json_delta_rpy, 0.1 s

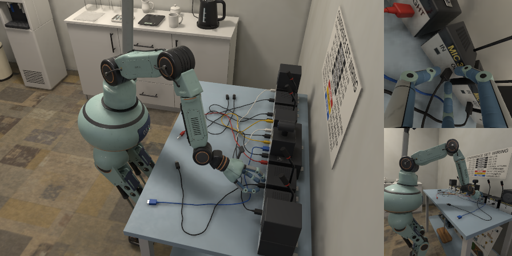R 624 -238 51, 88 5 -47, 27 -86 43, 32, tips 0 -25 146, 20 11 146, -21 12 147. Base. Camera 596 -1158 1027, -20 76 -62, 97 25 0

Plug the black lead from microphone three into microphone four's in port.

{"arm": {"position": {"x": -7.0, "y": -0.2, "z": 3.8}, "grip": 0.29, "thumb": {"thumb_x": 0.0, "thumb_y": -1.7, "thumb_z": -0.3}, "index": {"index_x": 1.4, "index_y": 0.9, "index_z": -0.3}, "middle": {"middle_x": -1.1, "middle_y": 0.8, "middle_z": 0.1}}}
